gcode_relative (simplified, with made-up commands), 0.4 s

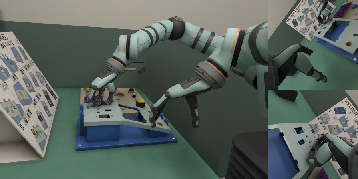R 671 -127 59, 0 0 -100, 90 44 0, 4, tips 15 26 90, 15 49 92, 6 37 57. L 503 57 97, 4 0 -100, -100 7 -4, 81, tips 13 10 103, 17 -88 105, 3 -88 105. Base. Camera 661 447 294, -15 -94 -29, -99 13 7

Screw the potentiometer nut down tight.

T1 G91 G1 X-1.3 Y-1.7 Z0.1 A0.4 B0.4 C-46.9 S0.0
T1 M100 (thumb) 0.3 2.5 -1.1
T1 M100 (index) 0.7 -2.8 -0.9
T1 M100 (middle) 0.0 0.1 -1.4
T2 G91 G1 X0.0 Y0.4 Z-0.1
